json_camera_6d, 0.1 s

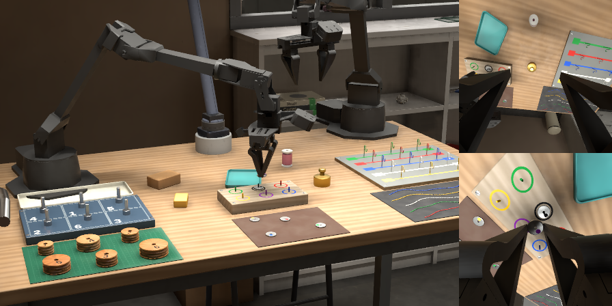R 75 39 1697, 2 95 30, 22 -29 93, 21. L 189 -177 1811, 5 96 29, 89 -17 41, 66. Camera 611, -1 -96 -29
{"right": {"position": [0.075, 0.039, 1.697], "rotation": [-0.975, -0.051, 0.217, 0.222, -0.293, 0.930], "gripper": 0.021}, "left": {"position": [0.189, -0.177, 1.811], "rotation": [-0.446, -0.239, 0.862, 0.894, -0.171, 0.415], "gripper": 0.066}}

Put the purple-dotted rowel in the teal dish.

{"right": {"position": [0.063, 0.027, 1.733], "rotation": [-0.989, -0.031, 0.143, 0.146, -0.297, 0.944], "gripper": 0.011}, "left": {"position": [0.188, -0.177, 1.811], "rotation": [-0.446, -0.239, 0.862, 0.894, -0.171, 0.415], "gripper": 0.066}}
